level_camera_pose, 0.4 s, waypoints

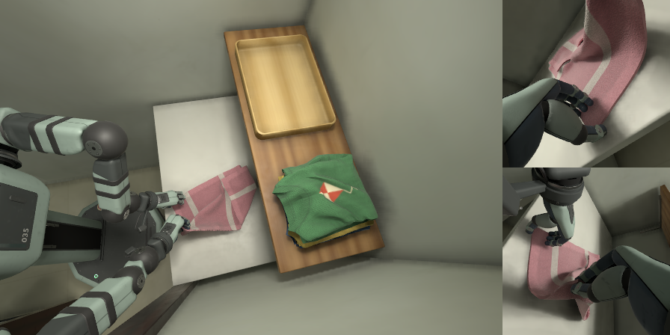R -149 843 69, 28 96 1, 20 -6 98, 0, tips 12 30 105, 15 42 105, 2 39 106, -11 38 103. L -200 950 161, 6 100 3, -94 7 -34, 34, tips 13 -16 105, 18 -62 105, 3 -62 105, -11 -63 102. Base. Camera 965, 9 94 32, 99 -10 0
R463711267528596501520494598000t500500500i500500500m500500500r500500500 L450738290506600503406507466034t500500500i500500500m500500500r500500500 B500500500

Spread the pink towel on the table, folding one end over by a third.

Rt503523490i501487494m502493496 L450738290506600503406507466029t500496500i500504500m500503500r500504500
